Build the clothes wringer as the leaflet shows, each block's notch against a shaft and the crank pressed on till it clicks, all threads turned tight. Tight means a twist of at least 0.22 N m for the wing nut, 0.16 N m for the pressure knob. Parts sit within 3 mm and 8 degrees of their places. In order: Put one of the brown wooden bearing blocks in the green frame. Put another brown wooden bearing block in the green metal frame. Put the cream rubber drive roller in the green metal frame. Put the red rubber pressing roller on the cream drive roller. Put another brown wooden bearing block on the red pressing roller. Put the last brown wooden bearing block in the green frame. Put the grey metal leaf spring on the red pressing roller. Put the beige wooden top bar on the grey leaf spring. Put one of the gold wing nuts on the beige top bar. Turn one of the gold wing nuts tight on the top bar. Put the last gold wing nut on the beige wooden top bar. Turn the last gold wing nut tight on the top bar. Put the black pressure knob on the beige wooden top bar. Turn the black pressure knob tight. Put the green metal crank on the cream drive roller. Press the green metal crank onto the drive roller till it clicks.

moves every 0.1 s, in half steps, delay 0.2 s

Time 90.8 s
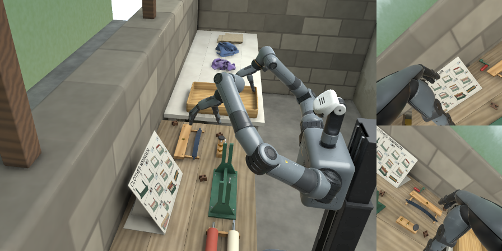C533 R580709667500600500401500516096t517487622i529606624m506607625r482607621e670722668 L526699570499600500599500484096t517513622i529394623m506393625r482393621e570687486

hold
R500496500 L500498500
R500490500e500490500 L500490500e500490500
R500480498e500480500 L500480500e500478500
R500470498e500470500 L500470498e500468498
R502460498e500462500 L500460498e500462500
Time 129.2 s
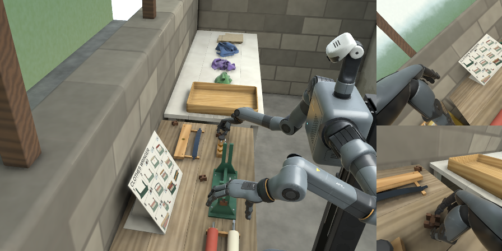C533 R560804703459586470454509588015t517524624i525568625m506544575r487540567e640737625 L536691435473595512587530462096t517513622i529394623m506393625r482393621e653686417

Rt500502499i500496499
Rt501509497i499490496m500500498r500500498
Rt502517495i499484493m500500497r500500497
R500496500500500502500t502519495i499483494
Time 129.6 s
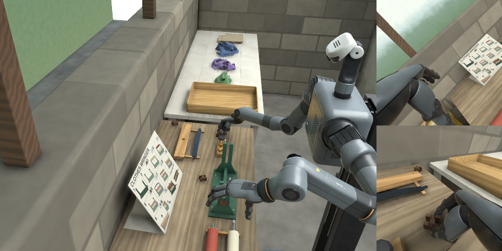C533 R560804703459586470454509588012t517525624i525564626m506544575r487540567e640737625 L536691435473595512587530462096t517513622i529394623m506393625r482393621e653686417

R500490500m500500497r500500497
R500480500m500500497r500500497
R500472500t505517496i499483494m500500497r500500497
R500464500m500500497r500500497
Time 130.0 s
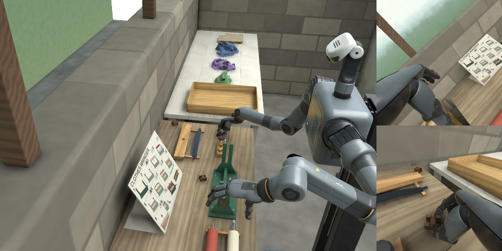C533 R560803703458586470454508588010t515527623i525563625m506544572r487540563e640738625 L536691435473595512587530462096t517513622i529394623m506393625r482393621e653686417

R500458500
R500462500m500500497r500501497
R500472500
R500484500m500500497r500501498
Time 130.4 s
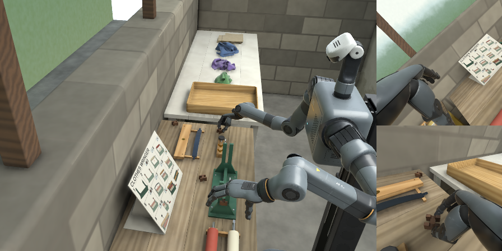C533 R560795703458586470454508588010t516527623i525563625m506544568r487540560e642739623 L536691435473595512587530462096t517513622i529394623m506393625r482393621e653686417

hold
Rm500501498r500501499
hold
R498496498500498500500
R497478483500490500500
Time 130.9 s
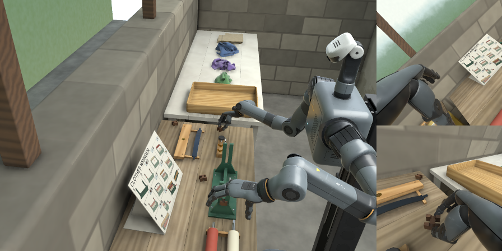C533 R560792703458586470454508588010t516527623i525563625m506544565r487542557e643739623 L536691435473595512587530462096t517513622i529394623m506393625r482393621e653686417

R496458467500482500500
R496438450500472500500
R494424438498464500500
R493420433498462500500
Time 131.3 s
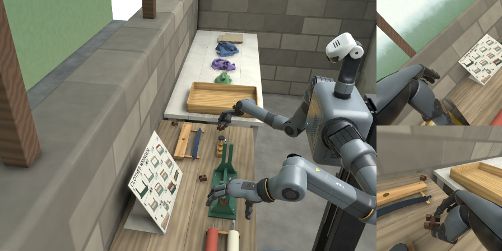C533 R560787700460586467448508585011t516527623i525563625m506545564r487542557e645739622 L536691435473595512587530462096t517513622i529394623m506393625r482393621e653686417

R491420431498462500500e510500502
R492424429498462500500
R490426427498460500500
R490430425498460500500
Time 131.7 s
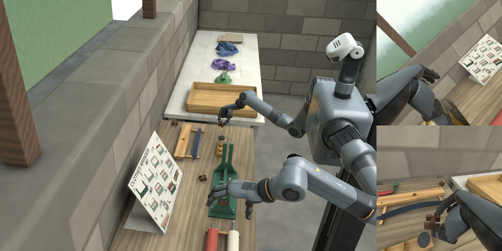C533 R559771685470586458428508569011t516527623i525563625m506545564r487542557e649740622 L536691435473595512587530462096t517513622i529394623m506393625r482393621e653686417

R489432422496462499500
R489438420496462499500
R488442416498460500500
R487448412498460500500t505518495m500500499r500501499
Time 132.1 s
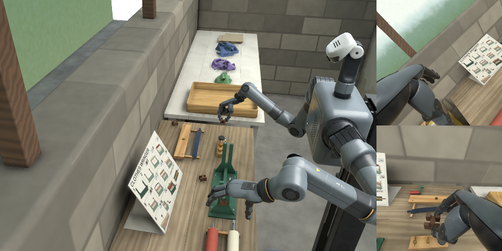C533 R558756669483586452411508546011t516527623i525563625m506545564r487542557e650740623 L536691435473595512587530462096t517513622i529394623m506393625r482393621e653686417

R486456407498462500500
R485466401498462500500
R486472397498460500500
R487480402498462500500
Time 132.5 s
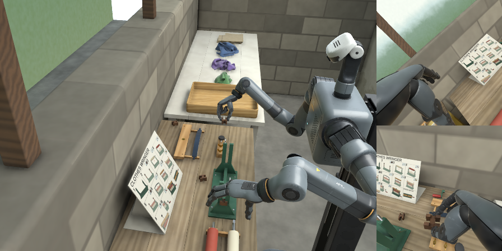C533 R556745650498586449402508519011t516527623i525563625m506545564r486543556e647739624 L536691435473595512587530462096t517513622i529394623m506393625r482393621e653686417

R487488410498462500500e483496503
R487492422498462500500e486490520
R490494437498462500500e489484535
R494498448498462500500e488480538
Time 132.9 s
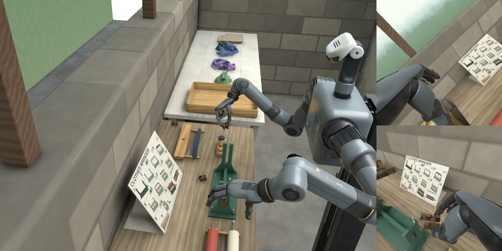C533 R554740629512586450401509490011t516527623i525563625m506545563r486543556e644739624 L536691435473595512587530462096t517513622i529394623m506393625r482393621e653686417

R494498456500462500500e486476540
R496498467500464500500e482474539
R499500475500464500500e482470541
R500502482500464500500e478468539
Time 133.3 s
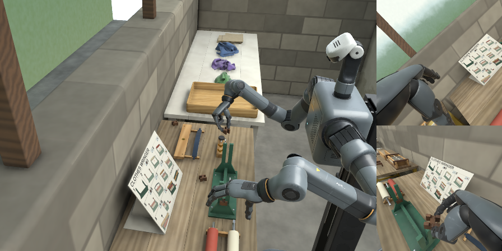C533 R553739616526586456408509462011t516527623i525563625m506545563r486543556e641734632 L536691435473595512587530462096t517513622i529394623m506393625r482393621e653686417

R498504487500462500500e476466538
R502504492498462500500e475466536
R503504496500464500500e475464532
R503504496500464500500e475458534
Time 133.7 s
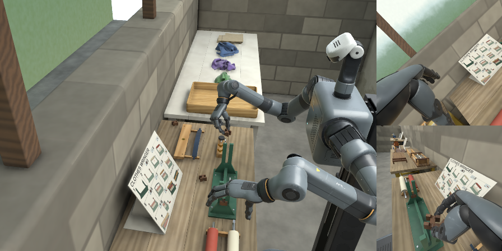C533 R553740612538586466422509438011t516527623i525563625m506545563r486543556e636727640 L536691435473595512587530462096t517513622i529394623m506393625r482393621e653686417

R503504496500464500500e473454533
R503504496500464500500e471460523
R503504496500464500500e470462519
R503504496500470500500e476464518
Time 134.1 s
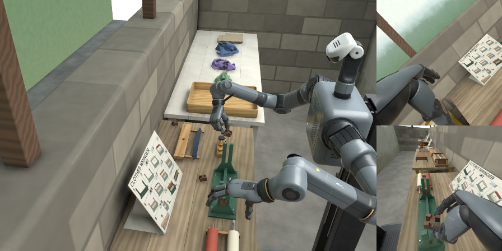C533 R554741611546586478442510419011t516527623i525563625m506545563r486543556e630719647 L536691435473595512587530462096t517513622i529394623m506393625r482393621e653686417

R502502498500480500500e483470515
R500500500500490502500
hold
hold
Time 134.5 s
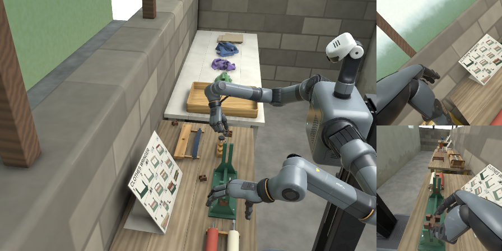C533 R554742611550586489462510408011t516527623i525563625m506545563r486543556e625711651 L536691435473595512587530462096t517513622i529394623m506393625r482393621e653686417

R503506496502498500500
R505512493502496500500
R506522491502496500500
R505528495502496500500
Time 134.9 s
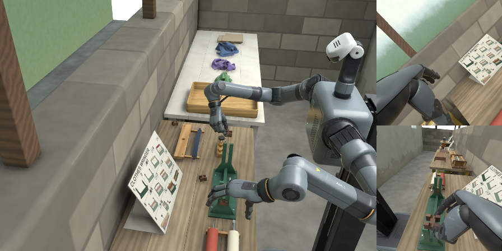C533 R554742611549587490464510407011t516527623i525563625m506545563r486543556e624711651 L536691435473595512587530462096t517513622i529394623m506393625r482393621e653686417

R502532498
R500532500
R500526500
R500518500
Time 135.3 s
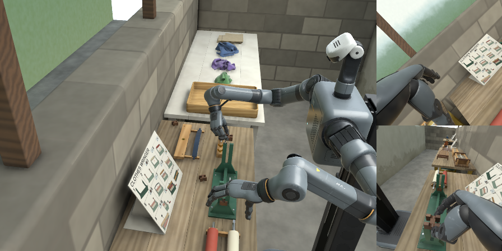C533 R555748610549587492466511407011t517527623i525563625m506545563r486543556e625712650 L536691435473595512587530462096t517513622i529394623m506393625r482393621e653686417

R500510500
hold
R502500500
hold
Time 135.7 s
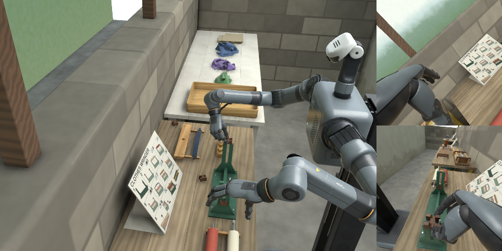C533 R555752610549587492466511407011t517527623i525563625m506545563r486543556e625714649 L536691435473595512587530462096t517513622i529394623m506393625r482393621e653686417

R500500500498500500500
R500500502489500502500
R501500506481500502500
R501504506485500501500
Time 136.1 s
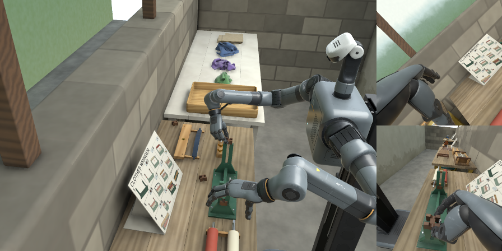C533 R555752610549587492466510406011t517527623i525563625m506545563r486543556e625714649 L536691435473595512587530462096t517513622i529394623m506393625r482393621e653686417

hold
R500504500
hold
R500502498
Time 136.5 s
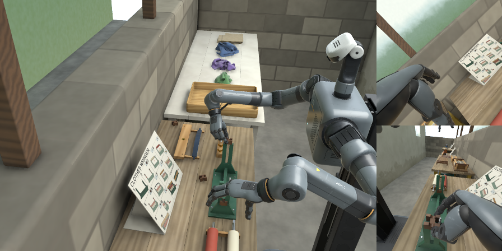C533 R555753610548586484466501406011t517527623i525563625m506545563r486543556e626715649 L536691435473595512587530462096t517513622i529394623m506393625r482393621e653686417

hold
R500500498
R501500496
R501500496502500498500
R500500498506500499500
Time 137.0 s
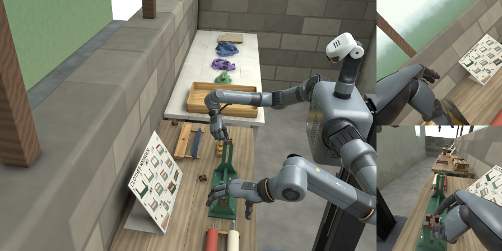C533 R555753610548586484466501406011t517527623i525563625m506545563r486543556e626715649 L536691435473595512587530462096t517513622i529394623m506393625r482393621e653686417

R498502498508500500500
R498504498511500498500
R500504498509500498500
R500504500506500499500
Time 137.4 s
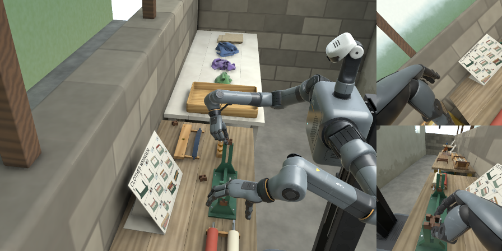C533 R555753610549586487466505406011t517527623i525563625m506545563r486543556e625715649 L536691435473595512587530462096t517513622i529394623m506393625r482393621e653686417

hold
hold
hold
R502504500
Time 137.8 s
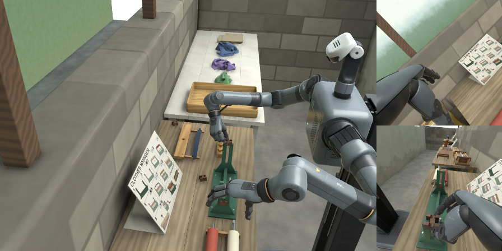C533 R555754610550586491466510406011t517527623i525563625m506545563r486543556e625714649 L536691435473595512587530462096t517513622i529394623m506393625r482393621e653686417

R500512500
R500524500
R500534500
R502544500
R502548500
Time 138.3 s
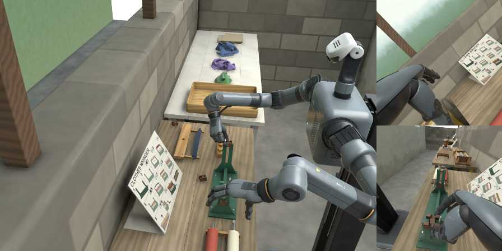C533 R555757609550586491466510406011t517527623i525563625m506545563r486543556e625715648 L536691435473595512587530462096t517513622i529394623m506393625r482393621e653686417

R502550500
R502550500
R502550500
R502550500
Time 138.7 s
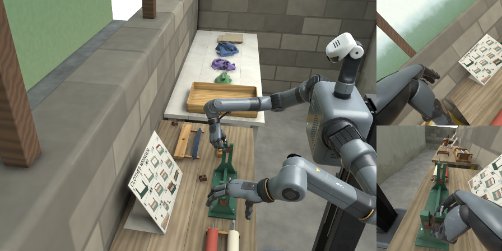C533 R555767609550586491466510406011t517527623i525563625m506545563r486543556e625717646 L536691435473595512587530462096t517513622i529394623m506393625r482393621e653686417

R502550502
R502548502
R502542500
R502532500
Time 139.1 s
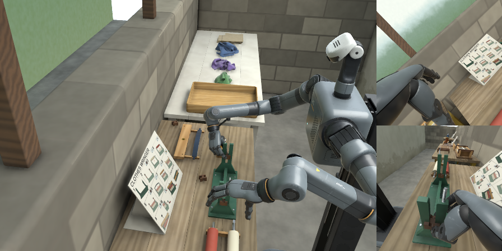C533 R555778609550586491466509406011t517527623i525563625m506545563r486543556e624720643 L536691435473595512587530462096t517513622i529394623m506393625r482393621e653686417

R502520500
R502512500
hold
hold
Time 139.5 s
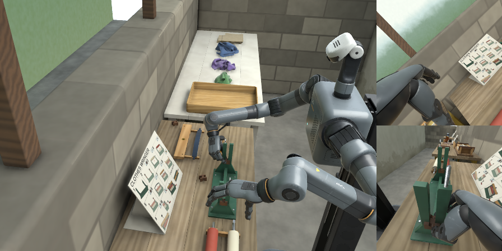C533 R555785609550586491466509406011t516527623i525563625m506545563r486543556e622721640 L536691435473595512587530462096t517513622i529394623m506393625r482393621e653686417

hold
Rt503509498i499491497
Rt501500500i500499500
Rt500499500i500501500
Rt500498500i500501500
R502500502t500498500i500502500
Rt500497500i500502500
Rt500492500i501510499m500499504r500498504
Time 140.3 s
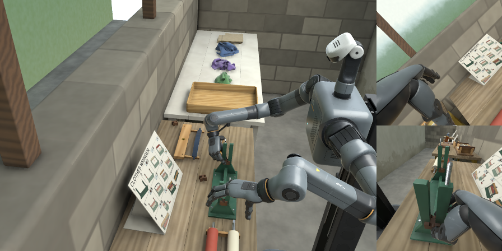C533 R555785609549586491466510406014t516525623i525565625m506545563r486543556e623721640 L536691435473595512587530462096t517513622i529394623m506393625r482393621e653686417

Rt500494500i501510499m500500506r500497506
Ri501507500m500501507r500498507
Ri500502500m500500506r500499506
Rm500499505r500500505
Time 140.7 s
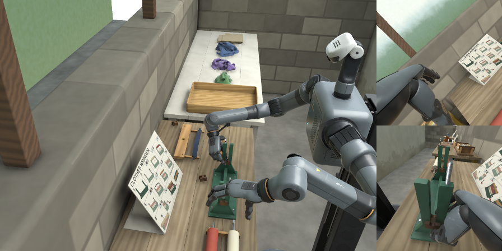C533 R555785610549586491466510406023t516519623i526573625m506544567r487541559e623721640 L536691435473595512587530462096t517513622i529394623m506393625r482393621e653686417

Rt501500500i500499500m500499504
hold
hold
R496494499
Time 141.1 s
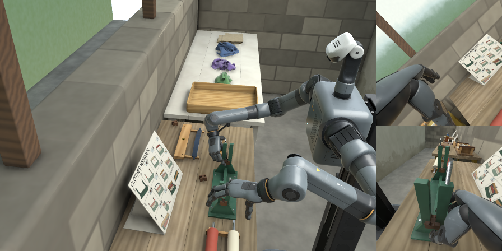C533 R555785610549586491466510406025t517518623i526575625m506544574r487540566e623721640 L536691435473595512587530462096t517513622i529394623m506393625r482393621e653686417

R492484500
R473474505
R445464512
R435462512
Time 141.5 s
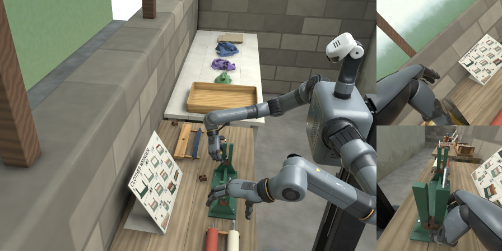C533 R554783610549586491466510406025t517518623i526575625m506544575r487540567e622721640 L536691435473595512587530462096t517513622i529394623m506393625r482393621e653686417

R443470509
R464482505
R485490501
hold
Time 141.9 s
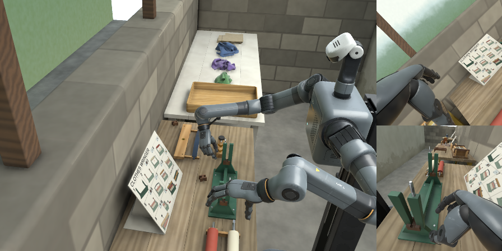C533 R541776612550586491466509406025t517518623i526575625m506544575r487540567e610715636 L536691435473595512588530462096t517513622i529394623m506393625r482393621e653686417

R502500502
hold
hold
hold
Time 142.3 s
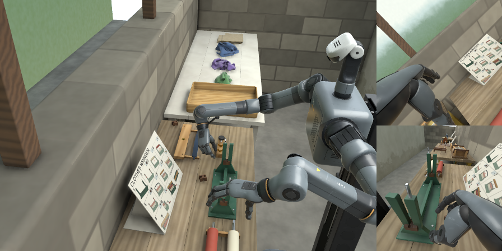C533 R541776612549586491466510406025t517518623i526575625m506544575r487540567e608714636 L537691435473595512587530462096t517513622i529394623m506393625r482393621e653686417

R507478518499508506500 L502522509498498498500t500498501i500502501m500503500r500503500
R515454538498516510500 L507548518497496495500t500492502i499508501m500508500r501508500
R524434556497524514500e572496567 L511570527497494495500t500489501i499511501m500512500r501512500
R528422567495528515500 L514582533497494495500t500489501i499512500m500512500r501512500
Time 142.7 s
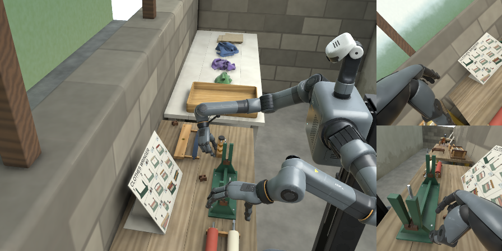C533 R541773614547588489462508408025t517518623i526575625m506544575r487540567e610714638 L536695436474596511588528463096t517512622i529395624m506395625r482395621e653686417

R529416571497530516500 L511590535497494493500t500489500i499510500m500511500r501511500
R528414567497532516500 L510592533497492493500t500490501i500505501m500503500r501506500e520496504
R526414564499532516500 L510592533498492491500t500499500i500502500m500501500r500501500e512496502
R526416564499532516500 L510590534496490491500t500497500i500502500m500501500r500501500
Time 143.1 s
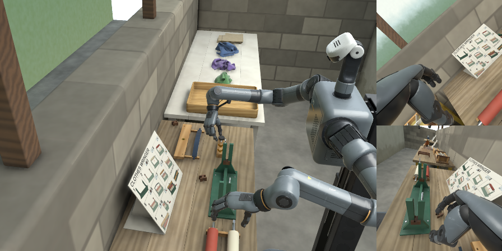C533 R546756628533592479443501418025t517518623i526575625m506544575r487540567e628713651 L539713443478597508591524466072t517498624i528410625m506409625r484410621e658688418

R528418565501530516500 L509588538496488489500t500484499i499510500m500506500
R528418565501530516500 L510586543496488487500t500500499i500501500m500502500
R526418562503532517500 L513588539496488487500t500496500i500503500m500503500r500501500
R525420558503532515500 L515588538496490491500t500508500i500496500m500499500
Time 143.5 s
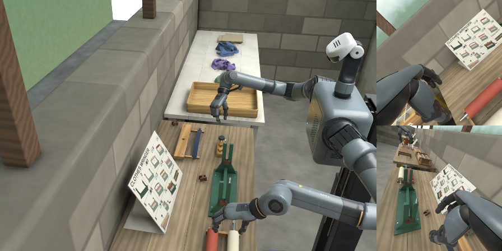C533 R552738642515595474426493433025t517518623i526575625m506544575r487540567e645708660 L541732451485599505595515473057t517488624i527416625m506412625r484411621e658688419

R526420556505530515500 L517588536497492493500
R526420556505530515500 L520588534497492493500
R526422554507530516500 L520590532497494493500
R526426552507530514500 L520590532499496496500
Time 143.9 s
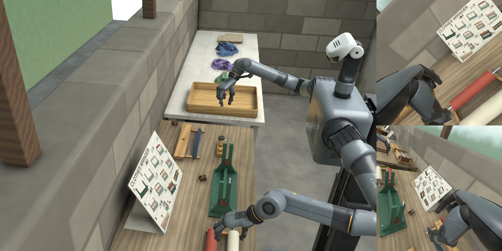C533 R557721655497597476414485452025t517518623i526575625m506544575r487540567e660703662 L545751459492600502598508480064t517493624i527413625m506412625r484412621e656695420

R529426551507530514500 L520590532499496496500
R535428550509530514500 L522590533499496496500
R544432547509532514500 L522588533501496496500
R551436543510530512500 L522586533501496496500
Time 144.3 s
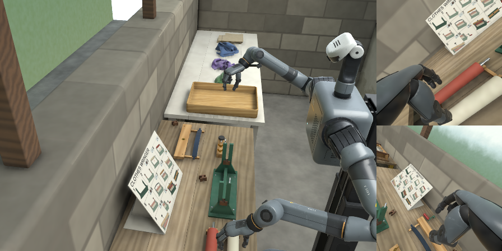C533 R563704666481597484407477472025t517518623i526575625m506544575r487540567e669702662 L549771467496600500599503484065t517494624i527413625m506412625r484412621e656707426

R549450532508524510500 L517570526499496496500
R539468522507516505500 L513550519
R520486510504508503500 L506526509
hold
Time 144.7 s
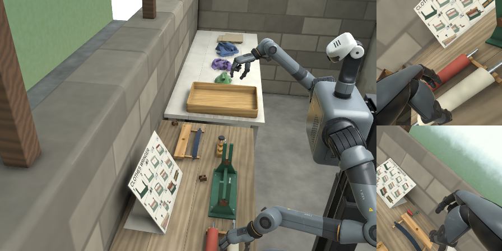C533 R573692675470595495405470489025t517518623i526575625m506544575r487540567e678703659 L553787473499600500599500486065t517494624i527413625m506412625r484412621e658718434

R498500500
R498500500500500498500 L500500500
hold
hold
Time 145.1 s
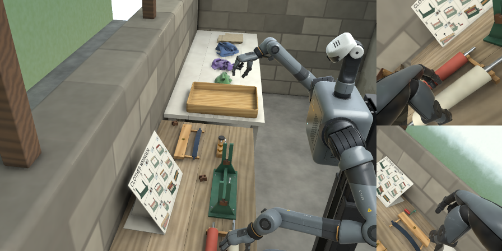C533 R574691676470595497405470491025t517518623i526575625m506544575r487540567e680704658 L553790474499600500599500486065t517494624i527413625m506412625r484412621e658720436

L495508503502500500500
L493518507504500501500
L492528509506500501500
L495532507
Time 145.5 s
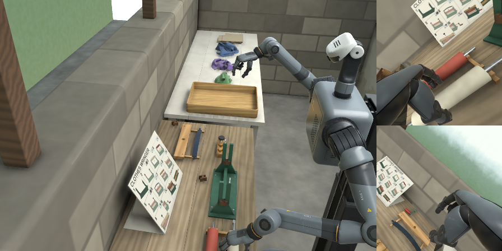C533 R574691676470595497405470491025t517518623i526575625m506544575r487540567e680704658 L553791474499600501599501486065t517494624i527413625m506412625r484412621e658720436

L497532504
L500526502
L500518500
L500512498
